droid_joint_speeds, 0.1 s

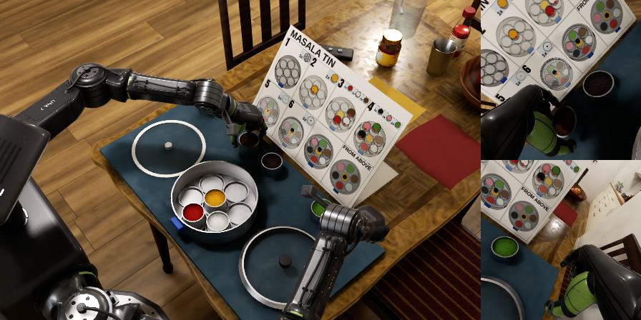R joints 87 58 -76 83 71 -67 26, 604 -361 118, 1 0 -100, 100 1 1, 45, tips 15 6 124, 15 88 125, 6 44 74, -10 40 66, -22 39 60. L joints 86 21 -86 73 62 -63 42, 637 55 51, -1 1 -100, -97 26 1, 41, tips 15 -8 125, 15 -85 126, 6 -44 74, -10 -40 66, -21 -39 60. Torso joints 254. Base. Camera 38 -652 1158, 38 48 -79, 77 -63 0

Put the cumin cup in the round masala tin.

[0.00, 0.00, 0.00, 0.00, 0.00, 0.00, 0.00, 0.53, 0.000, 0.000, 0.000, 0.000, 0.000, 0.000, 0.000, 0.000, 0.000, 0.000, 0.000, 0.000, 0.000, 0.000, 0.000, -0.01, -0.02, 0.00, -0.03, 0.00, 0.01, -0.01, 0.61, 0.000, -0.016, 0.000, 0.000, 0.021, 0.000, 0.000, 0.000, 0.000, 0.000, 0.000, 0.000, 0.000, 0.000, 0.000, 0.000, 0.000, 0.000, 0.00]
